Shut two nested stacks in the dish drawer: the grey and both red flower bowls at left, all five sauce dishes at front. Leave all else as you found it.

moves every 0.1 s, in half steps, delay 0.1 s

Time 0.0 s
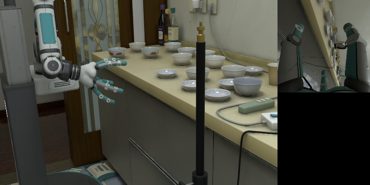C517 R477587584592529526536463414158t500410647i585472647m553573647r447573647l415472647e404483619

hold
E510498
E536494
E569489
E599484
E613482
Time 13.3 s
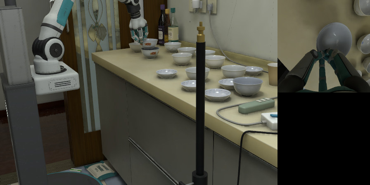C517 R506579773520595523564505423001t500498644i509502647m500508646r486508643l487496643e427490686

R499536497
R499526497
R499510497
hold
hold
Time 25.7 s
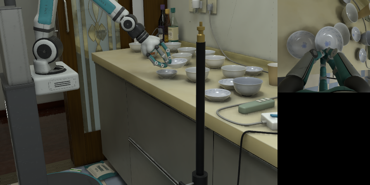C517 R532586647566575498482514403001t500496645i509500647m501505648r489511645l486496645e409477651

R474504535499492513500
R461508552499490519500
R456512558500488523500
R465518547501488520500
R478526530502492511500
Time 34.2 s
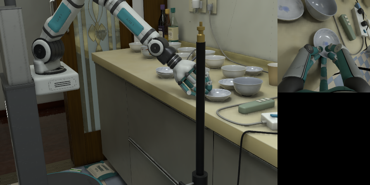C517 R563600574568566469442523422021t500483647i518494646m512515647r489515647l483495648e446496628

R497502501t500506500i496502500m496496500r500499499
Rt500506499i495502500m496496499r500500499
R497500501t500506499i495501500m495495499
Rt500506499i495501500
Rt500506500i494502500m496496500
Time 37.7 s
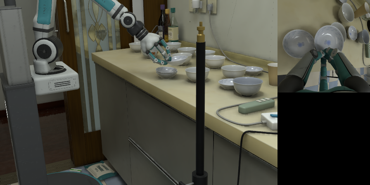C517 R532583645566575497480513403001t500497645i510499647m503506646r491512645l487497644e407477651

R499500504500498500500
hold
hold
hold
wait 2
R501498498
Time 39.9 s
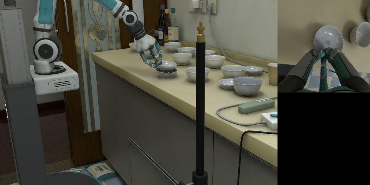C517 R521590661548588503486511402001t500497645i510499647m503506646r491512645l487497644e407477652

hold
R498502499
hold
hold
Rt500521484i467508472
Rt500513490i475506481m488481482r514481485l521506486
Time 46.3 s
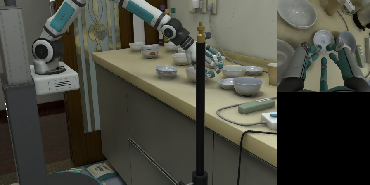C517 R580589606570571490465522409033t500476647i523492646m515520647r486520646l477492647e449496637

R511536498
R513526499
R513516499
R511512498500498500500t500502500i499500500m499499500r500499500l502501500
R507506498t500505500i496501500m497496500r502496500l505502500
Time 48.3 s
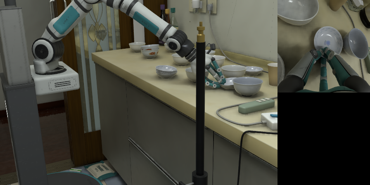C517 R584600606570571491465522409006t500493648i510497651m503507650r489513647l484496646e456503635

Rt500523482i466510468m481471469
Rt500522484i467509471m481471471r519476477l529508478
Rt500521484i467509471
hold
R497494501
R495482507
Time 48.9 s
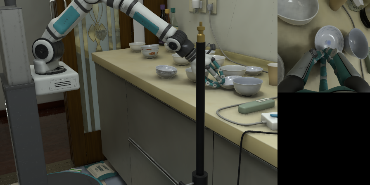C517 R584600606570571491465522409001t500495645i509499648m502506647r490511645l487497645e456503635

R491468514
R489452513500498500500
R484440513
R465438523497500503500
R443442536494500504500
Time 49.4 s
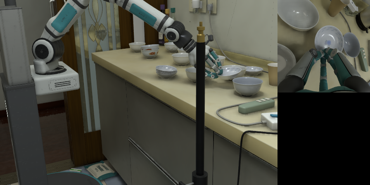C517 R581589609570571491466522409001t500495645i509499648m502506647r490511645l487497645e451498637

R428446548494498504500
R420450553495498507500
R419462561496496505500
R419476567495492502500
R420492574496488500500
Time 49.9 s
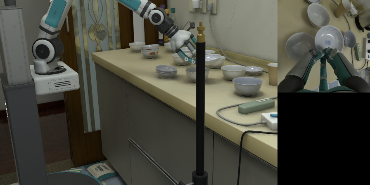C517 R562577623567573489468516407001t500495645i509499648m502506647r490511645l487497645e433485644

R424504576497486501500
R430512576499486504500
R438516573500486506500
R451516561500488506500
R467514543500490506500
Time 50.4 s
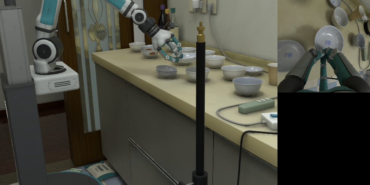C517 R543580643566575495479513403001t500495645i509499648m502506647r490511645l487497645e416479650

R480506524
R491502512
R497500503502498501500
hold
hold
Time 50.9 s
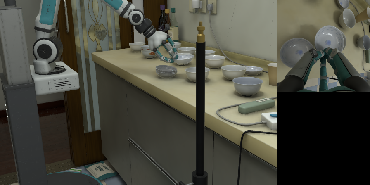C517 R540581648564576498482513402001t500495645i509499648m502506647r490511645l487497645e414478651

hold
hold
R499498497
R500498496
hold
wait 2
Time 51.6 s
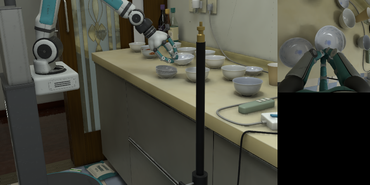C517 R540581648564577498482513402001t500495645i509499648m502506647r490511645l487497645e414478651

R484500509499498504500
R468502522499496508500
R451504533501492515500
R442506540499490519500
R436506544498490521500
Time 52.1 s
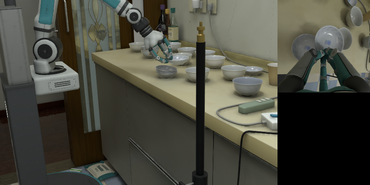C517 R532583653558582501486511402001t500495645i509499648m502506647r490511645l487497645e410478652

R439510541499490519500
R460518526501492513500
R481528512
R495528502
R498522499
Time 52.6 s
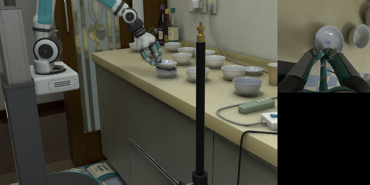C517 R521588661548588503491509401001t500495645i509499648m502506647r490511645l487497645e406477652

R499510497500500500500
hold
hold
R500498500
hold
Ri468509472m482472471l528508478
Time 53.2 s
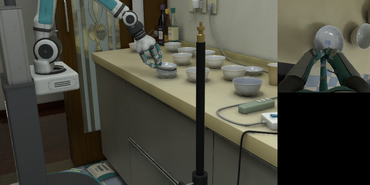C517 R521590661548588503491509401001t500495645i509499648m502506647r490511645l487497645e408477652

Rt500513490i476506480m487480480r515482484l522506485
Rt500498498i493500493m500496494r506494495l507501496
Rt500487501i506496498m508509499r500503500l497498501
Rt500487502i507497500m508510501r499504502l495498502
Rt500488503i505498500m507510502r499504502l496498502
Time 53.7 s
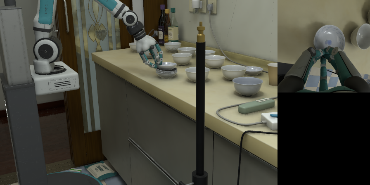C517 R521590661548588503491509401005t500491644i512496647m504506645r490512645l485496645e408477652

Rt500492502r500503501l497498501
Rr501502500l499499500
Rt500495501i502499500r501503500
R498496499501502498500t500493500i505498500m503504500r499505499l497499499
R496494499504506495500t500489500i508497500m505506500r496508499l493498500
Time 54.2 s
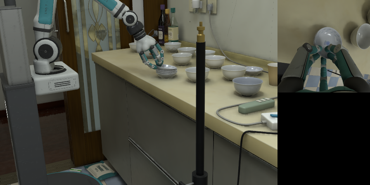C517 R521590661548588503491509401025t500478647i517494647m511516647r487517647l481494647e408477652

R496492499505506493500t500488499i510497500m506508500r494510499l491497500
R496492499504506491500t500495499i508498500m505507500r495507499l492497500
R496494500503506493500t500500499r497502500
R496494500505506493500t500502500i503499500
R498492499505506493500
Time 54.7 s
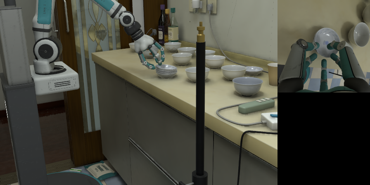C517 R520589661553585503486513402047t500467646i528491646m518524646r482526646l472491646e404477652

R496492499505506493500
R496492499505506493500t500501500
R496492499505504491500
R496492499502502488500
R494490498501502485500
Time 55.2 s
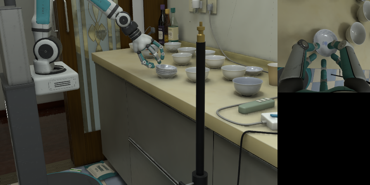C517 R520587661559581504482518403047t500469646i529490646m518525647r481525646l471490646e401476652

R498480499501500485500
R500472500501500485500
R501478498
R501490498500500496500
R501496498501500498500
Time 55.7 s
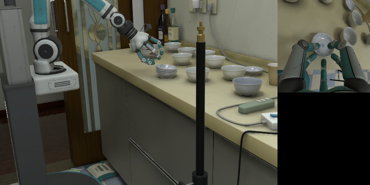C517 R520582661568573505484521404047t500469646i530490646m518525647r481525646l471490646e395476652

hold
hold
hold
R519496501502500494500t500503500i497501500m498497500r502498500l503501500
R542492503504502491500t500504500i496501500m497496500r503497500l504502500
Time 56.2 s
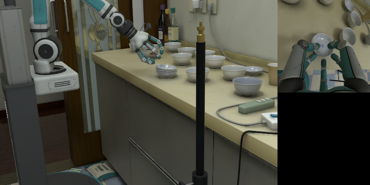C517 R520581661569573505484522404047t500469646i530490646m518525647r481525646l471490646e395476652

R565490503507504488500t500504500i496501500r503496500
R580490505508506486500t500504500i496501500m497497500r503496500l504502500
R590492504507506488500t500501500i497501499m498497499r501498499l503501499
R597494503507506492500t500507497i489504495m493490495r506491495l511503495
R602496502507508498500t500501500i499501500m500499500r501499500l501500500
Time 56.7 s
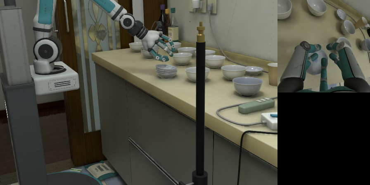C517 R538579662576565506483528406035t500475646i524492646m515520646r485521646l476492646e409477653

R601500500507506503500t500504499i495502498m497496498r503495498l505501498
R597502498506508507500t500497502i504499503m503504503r497504503l495499503
R595504498505508510500r498503502
R595506498501510509500t500498501m502503502r498503502l497499502
R597508498499510508500
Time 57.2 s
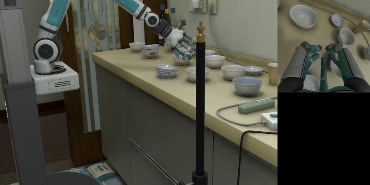C517 R565580663573568504475533409031t500476646i522493646m513518646r486519646l478493646e432485654

R600506497498512506500
R600506497497514503500
R600508497494518500500
R600508497491520496500
R597508498489518494500
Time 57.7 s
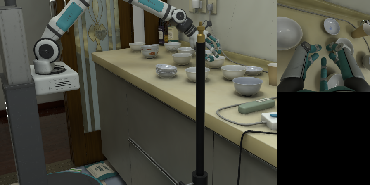C517 R593583662569572493462529412033t500476646i523493647m514519647r486520647l477493647e455500657

R592506499489518494500
R577504499491516495500
R558504501493512495500
R534500500496508494500
R515498499
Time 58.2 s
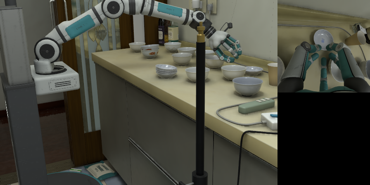C517 R615585661569569477449523417033t500476646i523493647m514519647r486520647l477493647e472523662

hold
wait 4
R498498499
hold
hold
R501508498
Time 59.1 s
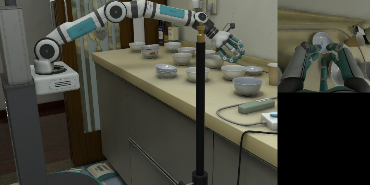C517 R618585661570567475449523417033t500476646i523493647m514519647r486520647l477493647e474526663

R505524498
R508538495
R510544495500502500500
R511540494
R513530494
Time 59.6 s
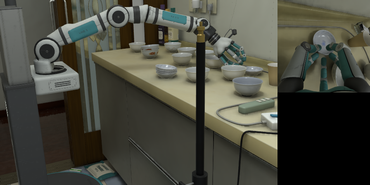C517 R620594661569567475448523418033t500476646i523493647m514519647r485520647l477493647e476532663

R514520492
R513514494i499500500m500499500
R508508495t500504500i496501500m498497500r502497500l504501500
R501504498t500505500i495502500m497496500r503496500
Rt500505500i494502500m497496500r503496500l505502500
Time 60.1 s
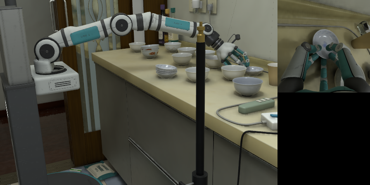C517 R624599659569567475448523418030t500478646i521493647m513518647r486519647l478493647e480541662

R496498500t500505500i494502500m496496500r503496500l505502500
R496500500t500505500i494502500m496495500r503496500l501500500
Rt500505500i494502499m496495499r501499499
R497502501t500505500i494502499m495495499r500500499
R497502501t500505499i494502499m495495499
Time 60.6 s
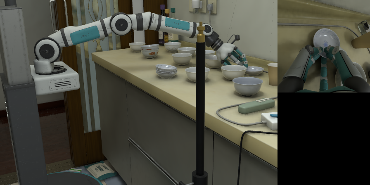C517 R623600659570567475448523418017t500485647i513496647m509511647r489516647l481494647e480541662

R496502499t500505500i495501500
Rt500505500i494502500m496495499
Rt500505500i493502502m496493501
R498498499t500507499m495493501
Rt500508496i487504494m493489495r505494497l508503496
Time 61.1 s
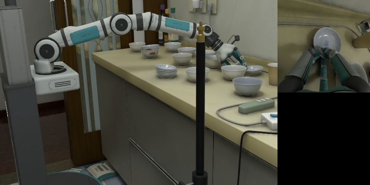C517 R623600659570567475448523418013t500489648i510497651m506509650r488516647l481493647e480541662

Rt500516489i476508480m486480481r512484489l520507488
Rt500524482i466511467m481472468r519475479l530510479
Rt500518487i473508475m487477477r515481485l522508485
Rt500515490i475506478m488477480r514485487l520506487
Ri475506480
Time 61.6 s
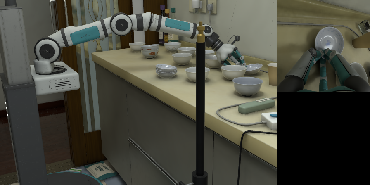C517 R623600659569567475448523418004t500494645i507500648m503509647r489511644l485496645e480541662

Rm487477481
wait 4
R496496500
hold
hold
hold
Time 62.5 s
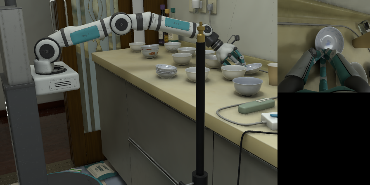C517 R623600659570567475448523418004t500494645i508500648m503509647r489510644l485496645e479540662

R496476500
R492456505502496501500
R478444519504488501500t500515489i473506478m486476479r515485486l521506486
R464446531508480501500
R454448542510472502500t500517488i470507475m485474476r516482484l524507483
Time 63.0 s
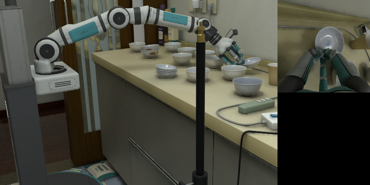C517 R620592663570568480453524415004t500494645i507500648m503508647r489510644l486496645e477533662

R444456545511468504500t500519486i468508472m483472473r518480481l526508480
R427462539509468505500t500520485i466509470m482471471r519479480l528508479
R412464522506470507500
R403472497503480508500
R398484476498490510500
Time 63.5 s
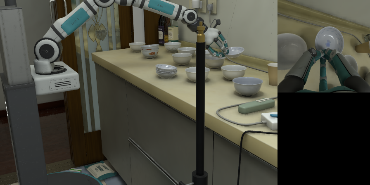C517 R602581672570572504476529408003t500495644i507500647m503508647r489510644l486496644e463508659

R396492463496494511500
R398492459494496511500
R398494459494498511500
R398496459494500511500
R398496459493500508500
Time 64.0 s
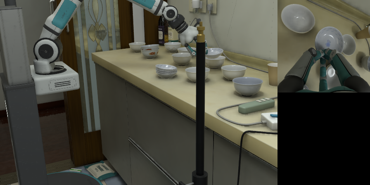C517 R574579662563577504477523405003t500495644i507500647m503508647r489510644l486496644e443491655

R395496460494498504500
R395496462495498502500
R396498463494500500500
R400498464494500500500
R405500468494500498500
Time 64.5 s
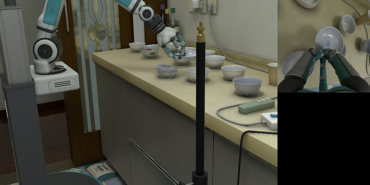C517 R547579652562578500478517404003t500495644i507500647m503508647r489510644l486496644e421480652

R423500473494500498500
R443500481496500499500
R468498488498500499500
R487498495
hold
